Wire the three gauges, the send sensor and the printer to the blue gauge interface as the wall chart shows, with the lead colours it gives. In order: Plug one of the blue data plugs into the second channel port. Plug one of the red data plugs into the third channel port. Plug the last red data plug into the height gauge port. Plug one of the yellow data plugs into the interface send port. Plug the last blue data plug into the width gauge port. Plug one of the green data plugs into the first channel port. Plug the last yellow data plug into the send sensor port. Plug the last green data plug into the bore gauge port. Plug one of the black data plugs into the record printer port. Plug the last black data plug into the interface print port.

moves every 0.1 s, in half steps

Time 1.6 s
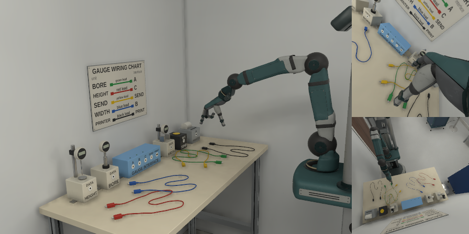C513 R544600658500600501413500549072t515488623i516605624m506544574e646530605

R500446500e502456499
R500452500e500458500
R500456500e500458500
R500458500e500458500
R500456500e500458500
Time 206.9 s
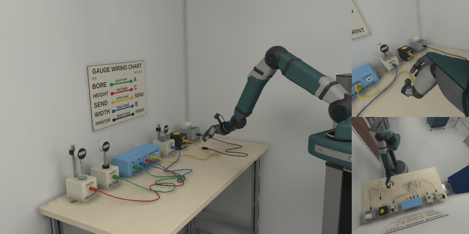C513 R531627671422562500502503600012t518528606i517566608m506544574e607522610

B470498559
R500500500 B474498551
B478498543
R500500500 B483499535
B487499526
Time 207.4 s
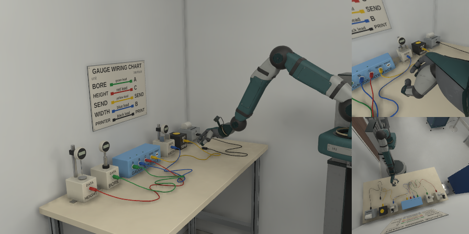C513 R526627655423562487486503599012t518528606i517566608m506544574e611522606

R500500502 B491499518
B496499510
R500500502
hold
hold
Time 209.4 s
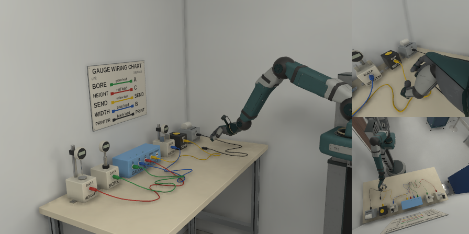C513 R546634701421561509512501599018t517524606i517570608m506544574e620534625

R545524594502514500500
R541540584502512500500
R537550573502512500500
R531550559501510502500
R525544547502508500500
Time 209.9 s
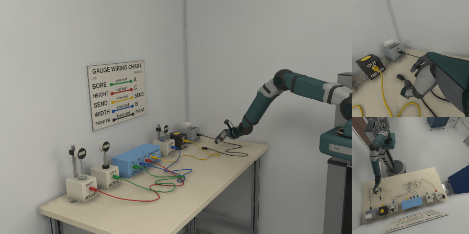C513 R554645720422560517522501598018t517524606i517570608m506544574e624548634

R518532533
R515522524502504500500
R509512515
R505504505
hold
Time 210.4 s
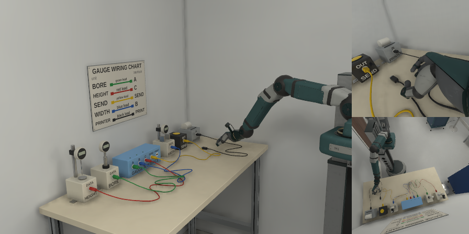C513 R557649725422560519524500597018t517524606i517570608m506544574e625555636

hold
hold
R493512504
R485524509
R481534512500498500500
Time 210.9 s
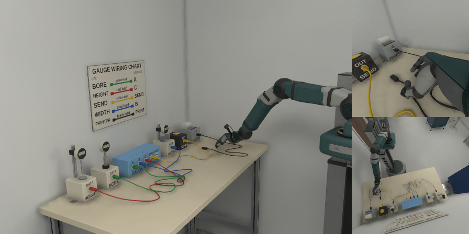C513 R555652726422560519523500597018t517524606i517570608m506544574e624559636

R476534513
R470528511500498500500
R462518511500496500500
R458512510500496500500
R458508510500496500500
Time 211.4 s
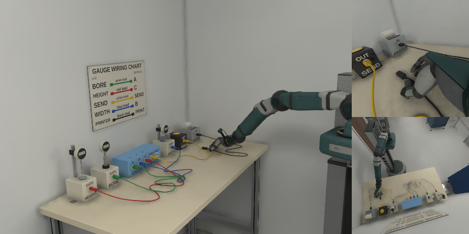C513 R545658729422560516520500598018t517524606i517570608m506544574e622572636

R465506508500496500500
R472504505
R485504502
R496502501
R500502500
Rt500505500i500495500
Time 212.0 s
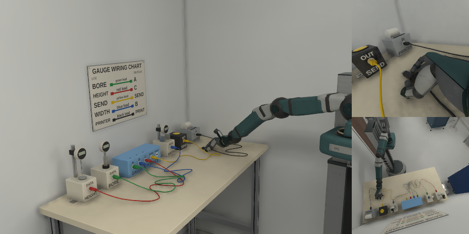C513 R540659730422560515519500598018t517524606i517570608m506543574e621580634

hold
Rt501504500i501495500
Rt501502500i501495500
Ri501495500
Rt500502500i500495500
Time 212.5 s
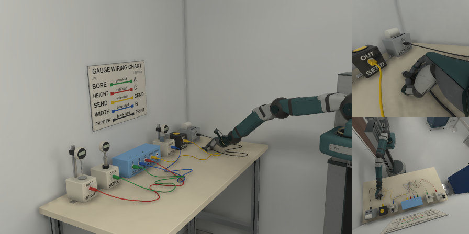C513 R541659730422560515519500598009t518529606i518562608m506543574e621581634

Rt500503500i500495500
Rt500502500i500499500
Rt501508496i502492495m500500499
Rt502517492i504484490m500500497
R500502498t503522488i505479486
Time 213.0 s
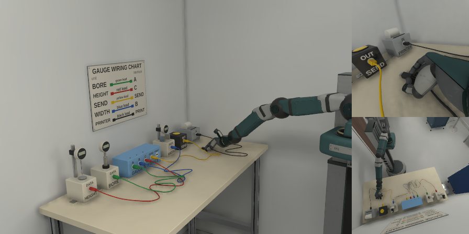C513 R541659730422560515519500598005t518532606i518559607m506544574e621580634

R509500498m500500497
R517496496500502500500t503522487i505479486m500500497
R532494494500504500500m500500497
R542488490500504500500t502519490i504481488m500500497
R546482489500504500500t501515492i503484490m500500497
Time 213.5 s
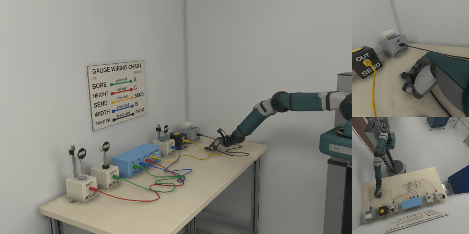C513 R547657729422560517521500598004t518532607i518559609m506544570e622572636

R544476490500504500500t501513493i503486492m500500497
R537468491500504500500t502516492i503484490m500500497
R531462493500504500500t502518490i503482488m500500497
R524460494t502520488i504480486m500500497
R518464494498502500500t502522486i505478484m500500497
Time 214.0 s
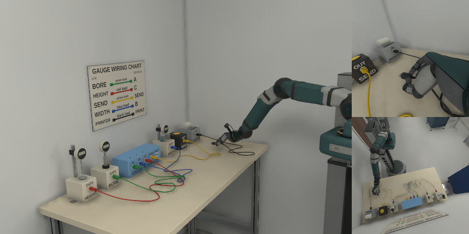C513 R556649727422560520524500597004t518533607i518559609m506545565e625557637

R511478499t502518489i504481487m500500497
Rt502514492i503484490
R500500500t501511495i502487493m500501498
Rm500501499
R499496498
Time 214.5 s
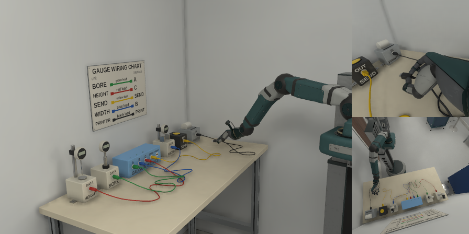C513 R558646726423560520525500597005t518533607i518559609m506545562e626553636

R499486496
R498472493
R495456488500498500500
R493446486
R493448486500498500500
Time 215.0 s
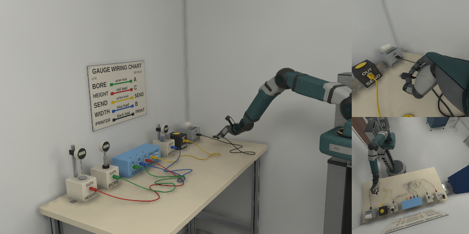C513 R557638724422560519524500597005t517533607i518559609m506546562e626546634

R493456488500498500500
R496474493
R497490497
hold
hold
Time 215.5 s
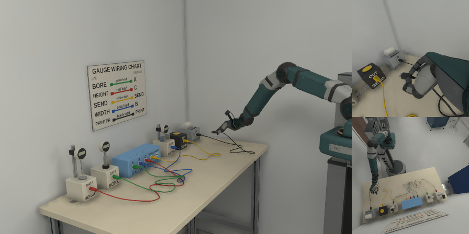C513 R556632723422560518523500597005t517533607i518559609m506546562e626540633

B501500501
B507500506
B519500515
R499500498 B534501527
R495500495 B547502538
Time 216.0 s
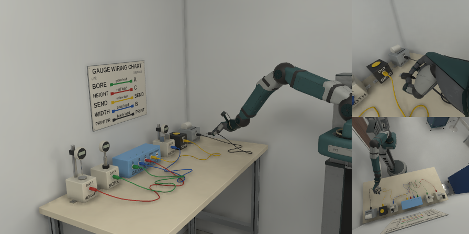C513 R546632713421560515519501598005t517533607i518559609m506546562e619540625

B556502545
B561503548
B563503551
R500498498 B562503549
B557502543
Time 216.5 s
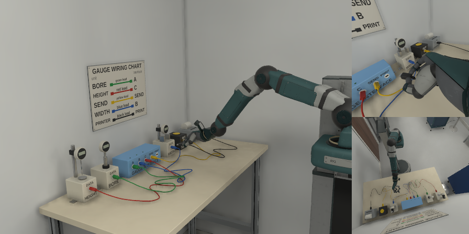C513 R503632663420560501502500600005t517533607i518559610m506546562e591540590

B549502538
R501500502 B537501529
R501500502 B524501518
R503500505 B511501506
B505500496
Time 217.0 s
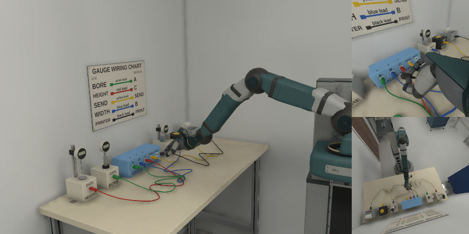C513 R484632634420560494493500600005t517533607i518559610m506546562e578541570

B508500485
B515500475
R499500498 B523500466
B529499457
B534499448
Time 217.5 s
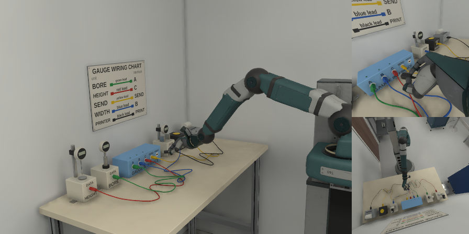C513 R490632642420560502502500600005t517533607i518559610m506546562e578541568

R502498500 B539498441
B544498434
B548497428
R500502500500500500500 B551497424
B554496420
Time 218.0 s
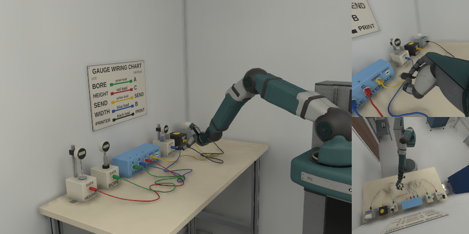C513 R508632658423560521527500596005t517533607i518559610m506546562e575541565

R500500500 B556496417
B557495414
B558495415
B557495417
B556496419
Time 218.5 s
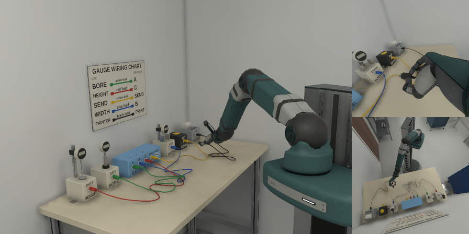C513 R535632670433560543554500584005t517533607i518559610m506546562e571540562

B553496421
B551496425
B548496430
B544497437
R500500500 B539497445
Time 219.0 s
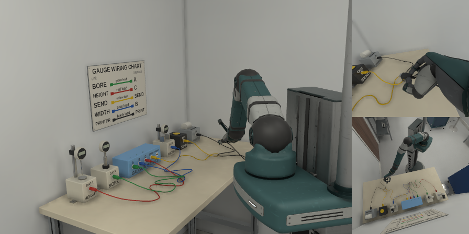C513 R561632675447560560575500566005t517533607i518559610m506546562e567540561

B534498452
R500500500 B528498460
B521499469
R500500500 B515499478
B509499487
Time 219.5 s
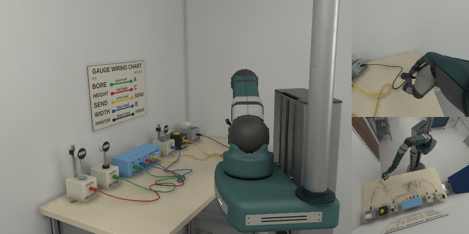C513 R573632674456560566583500556005t517533607i518559610m506546562e564540560

R498500501
hold
hold
hold
hold
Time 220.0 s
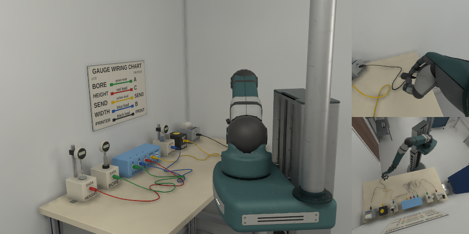C513 R574632674456560567583500555005t517533607i518559610m506546562e563541560

R486500499500498500500 B500500500
R469502499500496500500
R448502495502492499500
R434504494502490499500
R417506494502488499500
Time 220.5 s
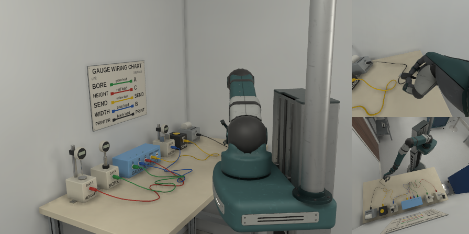C513 R564633673453560565581499559005t517533607i518559610m506546562e559540561

R404506495502486499500
R397506493502484499500
R397504493502484499500
R397504491502484500500
R397506491502484500500
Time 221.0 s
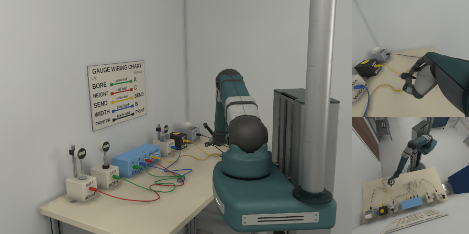C513 R538634671445559559572497570005t517533607i518559610m506546562e549540561

R397504493502484499500
R397502493502484499500
R397500493502484499500
R395502492502484500500
R395506492504484501500
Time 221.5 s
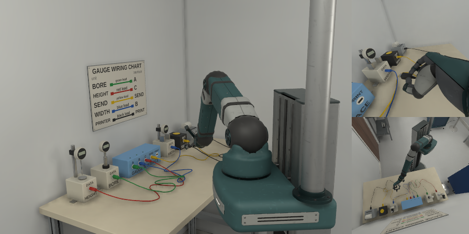C513 R512635669437558552561495579005t517533607i518559610m506546562e537542561

R397510493504484501500
R402520498502484499500
R408530504502486500500
R429542511502490500500t502512494i503486491m500500501
R451546517502494500500t502514492i503484489
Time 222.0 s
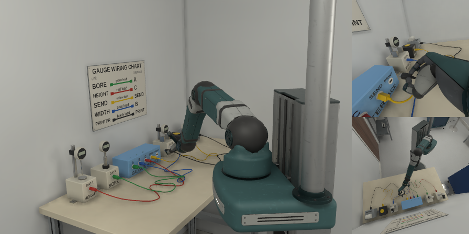C513 R488641669432557545551493586005t517533607i518559610m506546562e527552562

R467538517500496500500t502517491i504482488
R481528512t502519489i504480486
R492514506t503521488i504479485
R498506501t502517491i503482488
Rt502513494i503485491m500500499
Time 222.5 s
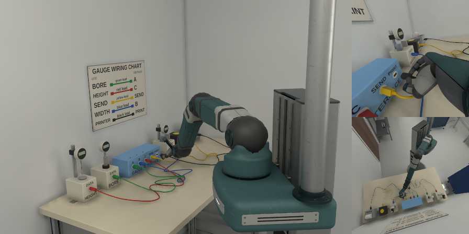C513 R483648672431557544549493587005t517533607i518559609m506546563e525561562

Rt502511494i503487492
Ri503487492
hold
hold
hold
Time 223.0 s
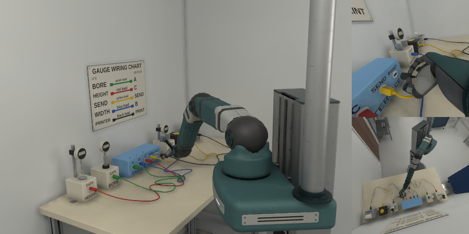C513 R483648672431557544549493587004t517533606i521559610m506546562e525561562

R497504505494504509500
R494508509488508516500
R491506512488508516500
R489504510492504508500
R490502506
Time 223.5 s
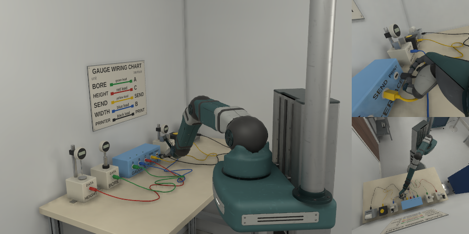C513 R481649674427554543553504585004t517533606i521559610m506546562e524564562

R493500504500500502500
R495498505
R497498505500500500500
R495498505t502513494i500485491m500500501
R492500506t502515492i501483489
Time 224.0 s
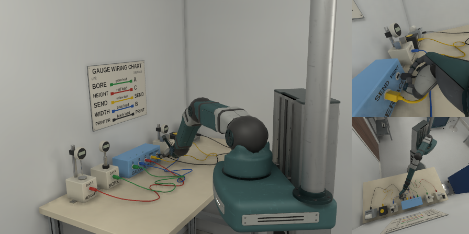C513 R480649675427554542553505585004t517533606i521559609m506546562e524566562

Rt503517491i501481488
Rt504519489i502479485
Rt505521487i504477483
R495498503t505522486
R498498501
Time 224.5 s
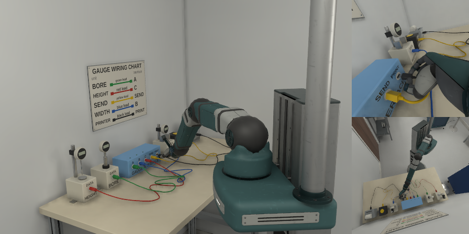C513 R479649675427554542553505585004t515533606i519559610m506546563e524566562

R503498497
R510500492
R510502492t505521487i505478483
Rt504517491i503481487m500500499
Rt504513493i503485490m500500498
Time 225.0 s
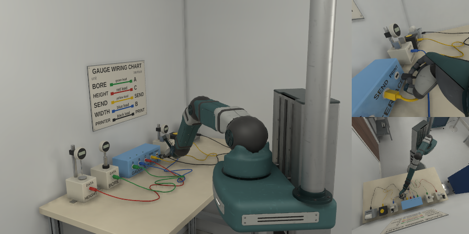C513 R481649674427554543553505585004t515533607i518559610m506546562e524564562

Rt503511495i502487492m500500499
hold
Rt502511494m500500501
hold
hold
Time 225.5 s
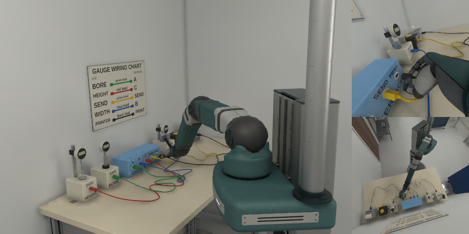C513 R481649674427554543553505585004t516533607i518559610m506546562e524564562

R498496500505498497500
R498494501510496494500
R496494501510496494500
R496496501507496496500
R496498501505498497500
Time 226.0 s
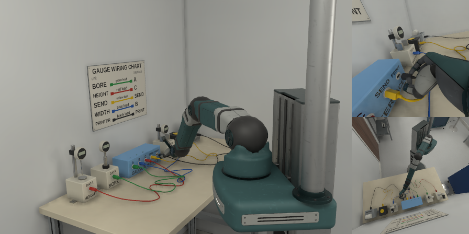C513 R480648674428554544551497586004t516533607i518559610m506546562e524565562

R495498503
R495500503
R495500505
R495498505
R495498505500500498500t502512494i503486491
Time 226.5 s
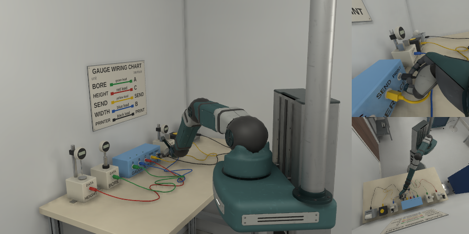C513 R479648675428554544550497586004t515533606i518559610m506546562e524566562

Rt503514492i504483489
R496500501500500500500t503516491i504482488
Rt503518490i504480486
Rt504520488i505478484
Rt504522486i505476482
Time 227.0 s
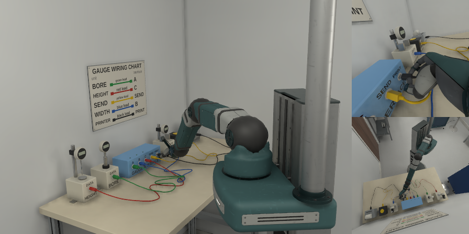C513 R479648675428554544550497586004t515533606i518559610m506546562e524566562

R493498496
R489496493500498500500
R489496495
R488496499t505523486i505476482
R484498504
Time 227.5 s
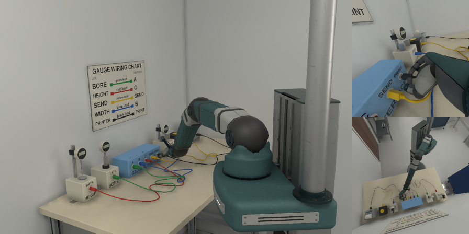C513 R478647675428554543550497587004t515534606i518559610m506546562e524565562

R482498508
R479498509
R477498509502498499500
R477498509
R479496509500498500500
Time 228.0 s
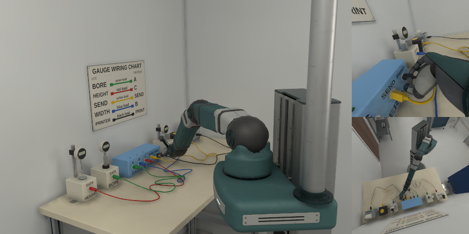C513 R476647676428554543549497587004t515533606i518560610m506546562e523568562

R479496509500498500500
hold
R488498507
hold
hold
R491500504
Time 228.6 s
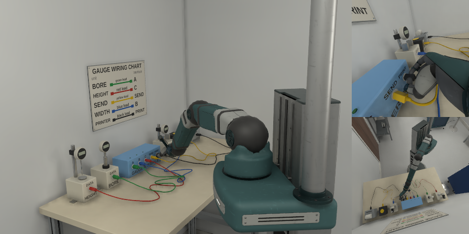C513 R476647676427554543549497587004t515533607i518559610m506546562e523568562

R494500500
R496500499
R499500498500500500500
R499500496
R499500496
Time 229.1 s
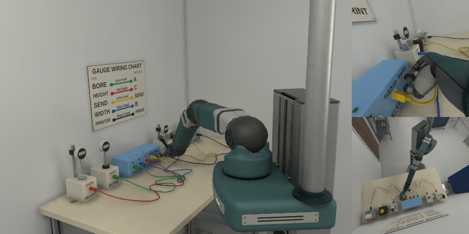C513 R476647676427554543549497587004t516533607i518559610m506546562e523568562

R499500496
hold
hold
R498500500
R496498501
R495498503t503517490i504482487m500499503
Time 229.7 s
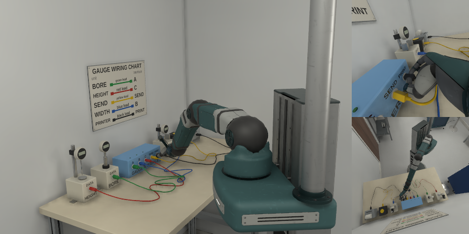C513 R476647676427554543549497587004t516533607i518559610m506546562e523568562

Rt502505496i501496494m500498507
Rt501496501i499506498m500498511
R498498501t501494500i499507498
Rt501493501i499507500m500500508
Rt501495500i500503500m500501505
